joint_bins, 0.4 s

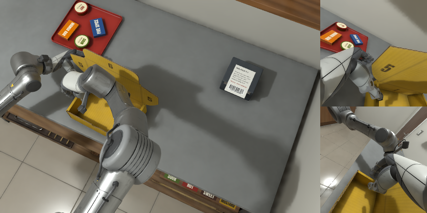R joints 102 33 -128 81 0 26 93, 647 33 120, 0 0 -100, 8 100 0, 22, tips 15 32 134, 25 70 135, 6 70 135, -11 70 131. L joints 35 18 -21 85 45 -54 69, 770 60 73, 5 -88 -48, -94 -20 26, 104, tips 9 11 132, 24 -113 135, 6 -113 136, -11 -113 132. Torso joints 749. Base. Camera 327 -431 1253, 33 16 -93, 42 -91 -1

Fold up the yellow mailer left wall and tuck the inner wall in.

129 136 128 135 127 126 128 54 128 128 128 128 128 128 128 128 128 128 128 128 129 129 129 133 127 123 132 252 128 128 128 128 128 128 128 128 128 128 128 128 128 128 128 128
